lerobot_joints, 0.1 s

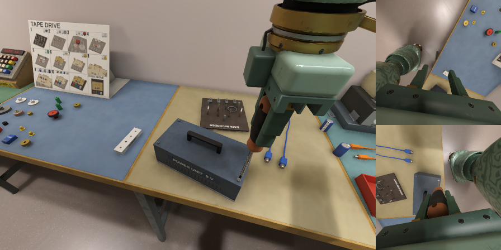R joints 125 33 -73 118 -109 133 139, 379 -113 1083, 0 0 -100, -99 12 0, 33. L joints 147 64 -99 101 -129 153 -113, 439 361 1124, 0 0 -100, 100 0 0, 50. Torso joints 217. Base. Head 0 43. Camera 204 0 1255, 73 0 -68, 0 -100 0
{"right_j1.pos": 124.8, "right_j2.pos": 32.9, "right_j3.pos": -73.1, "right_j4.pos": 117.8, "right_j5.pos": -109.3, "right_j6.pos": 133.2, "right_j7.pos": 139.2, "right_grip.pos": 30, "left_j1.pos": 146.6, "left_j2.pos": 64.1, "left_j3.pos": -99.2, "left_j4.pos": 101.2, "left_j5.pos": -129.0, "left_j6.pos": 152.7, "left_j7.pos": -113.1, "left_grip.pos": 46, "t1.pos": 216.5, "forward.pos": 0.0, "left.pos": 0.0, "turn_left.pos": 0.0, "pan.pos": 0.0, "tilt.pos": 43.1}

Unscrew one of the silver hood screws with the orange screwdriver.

{"right_j1.pos": 124.5, "right_j2.pos": 32.7, "right_j3.pos": -73.2, "right_j4.pos": 118.0, "right_j5.pos": -109.4, "right_j6.pos": 132.9, "right_j7.pos": 139.4, "right_grip.pos": 0, "left_j1.pos": 146.6, "left_j2.pos": 64.1, "left_j3.pos": -99.2, "left_j4.pos": 101.2, "left_j5.pos": -129.0, "left_j6.pos": 152.7, "left_j7.pos": -113.1, "left_grip.pos": 46, "t1.pos": 216.5, "forward.pos": 0.0, "left.pos": 0.0, "turn_left.pos": 0.0, "pan.pos": 0.0, "tilt.pos": 43.1}
